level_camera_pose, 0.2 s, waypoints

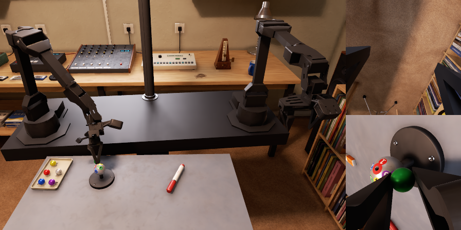R -276 619 651, 21 73 -65, -32 68 66, 21. L 392 449 616, 6 100 -1, 99 -6 8, 66. Camera 682, 0 54 84, 100 1 0
R431655413521573435468568566021 L598612404506600499599494508066

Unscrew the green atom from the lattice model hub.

R431655413521573435432559544016 L598612404506600500599494508066
